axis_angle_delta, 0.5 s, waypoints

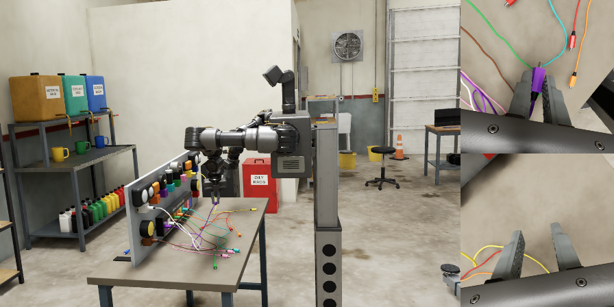R 455 -522 1004, 36 -21 -91, -49 -87 0, 33. L 434 -47 989, 6 -17 -98, -96 -28 -1, 15. Base. Camera 23 1906 1584, 16 -97 -17, -99 -15 -5

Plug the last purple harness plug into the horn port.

right position: 0.0 0.0 0.0
left position: 7.2 3.3 4.9; rotation: -0.14 -0.28 0.95 48.8; gripper: 0.8
